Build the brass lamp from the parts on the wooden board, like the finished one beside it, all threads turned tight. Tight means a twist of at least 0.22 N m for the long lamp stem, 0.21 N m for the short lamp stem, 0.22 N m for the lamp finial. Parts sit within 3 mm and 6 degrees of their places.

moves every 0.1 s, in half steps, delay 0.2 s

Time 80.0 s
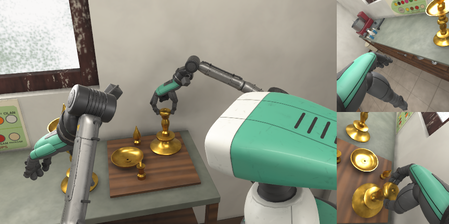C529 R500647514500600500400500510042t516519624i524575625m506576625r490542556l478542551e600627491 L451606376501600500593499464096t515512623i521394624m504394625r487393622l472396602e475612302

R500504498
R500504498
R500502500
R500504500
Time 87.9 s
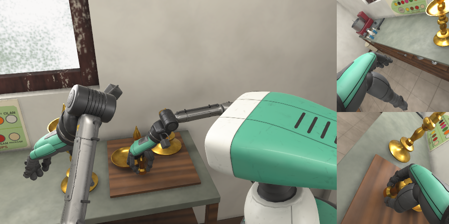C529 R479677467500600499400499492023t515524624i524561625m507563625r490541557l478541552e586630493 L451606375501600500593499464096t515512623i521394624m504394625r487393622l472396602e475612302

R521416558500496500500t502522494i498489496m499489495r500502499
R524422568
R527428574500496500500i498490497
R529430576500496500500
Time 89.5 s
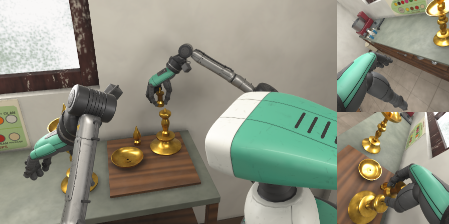C529 R495635511500600500401500483022t515525624i524561625m506563625r490543556l478542551e589623493 L451606376501600500593499464096t515512623i521394624m504394625r487393622l472396602e475612302

R514502505
R525508512
R527516514
R519518508
R510512503
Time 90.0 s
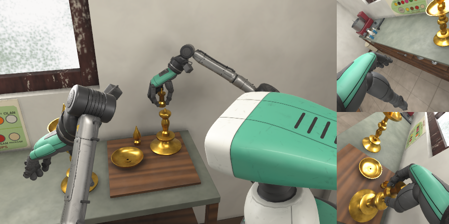C529 R498636513500600500401500483022t515525624i524561625m506563625r490543556l478542551e593624493 L451606375501600500593499464096t515512623i521394624m504394625r487393622l472396602e475612302

hold
hold
hold
R500498500
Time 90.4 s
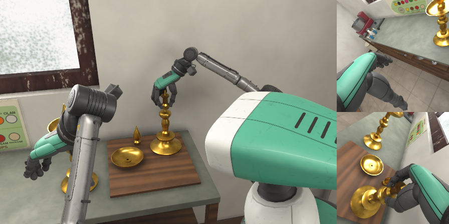C529 R500639514500600500401500483022t515525624i524561625m506563625r490543556l478542551e594625492 L451606375501600500593499464096t515512623i521394624m504394625r487393622l472396602e475612302

R500502500
R500508500
R502510500
R502508500
R502508498
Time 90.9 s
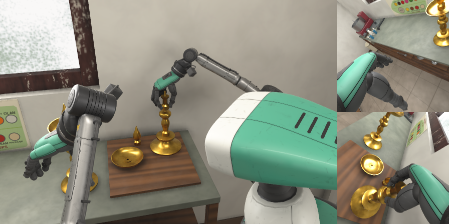C529 R500640514500600500401500483022t515525624i524561625m506563625r490543556l478542551e594625492 L451606375501600500593499464096t515512623i521394624m504394625r487393622l472396602e475612302

R500508498
R500506498
hold
hold
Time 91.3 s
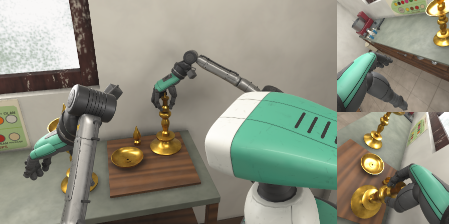C529 R500642514499600500401499483022t515525624i523560625m506563625r490543556l478542551e595626492 L451606375501600500593500464096t515512623i521394624m504394625r487393622l472396602e475612302

R500502500
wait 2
R500502500500538498500
R500502502500578498500
R500502502500596500500
R500502502502598500500
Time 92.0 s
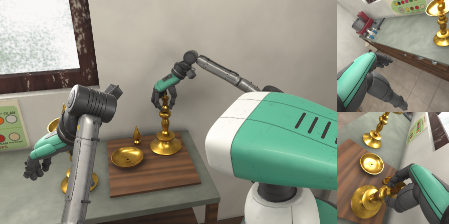C529 R500642514500600500400500492022t515525624i523560625m506563625r490543556l478542551e596626492 L451606375501600500593499464096t515512623i521394624m504394625r487393622l472396602e475612302

R502502502502600500500
R502502502500600500500
R502502502500600500500
R504502502502598498500
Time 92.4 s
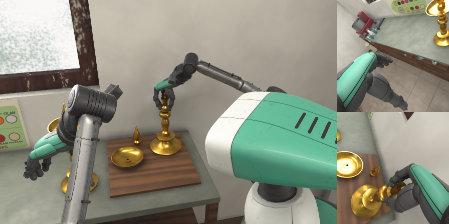C529 R499642514500600500417500556022t514525624i524560625m506563625r490543556l478542551e598626492 L451606375501600500593499464096t515512623i521394624m504394625r487393622l472396602e475612302

R504502502502598498500e430484506
R504500502502594498500
R504500500502562498500
hold
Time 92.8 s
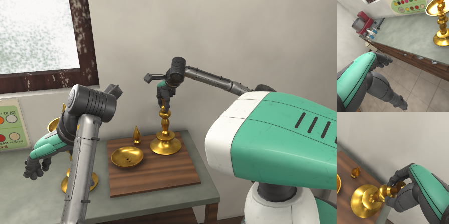C529 R500642515500600500480500598022t515525624i524561625m506563625r490543556l478542551e584624493 L451606375501600500593500464096t515512623i521394624m504394625r487393622l472396602e475612302

hold
hold
Rt502517496i499492497m500491497
R504500496498494500500t500506499i500497499m500497499
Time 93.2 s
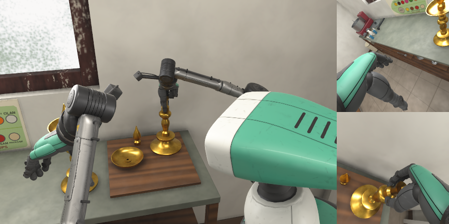C529 R500642515500600500499500600022t515525624i524561625m506563625r490543556l478542551e581623493 L451606376501600500593499464096t515512623i521394624m504394625r487393622l472396602e475612302

R504500496498454500500t500499500i500501500m500501500
R502500496498412500500t500498500i499501500
R504500496498388500500t499498500i499501500m500501500
R504500496498382500500t499498500i500501500m500502500
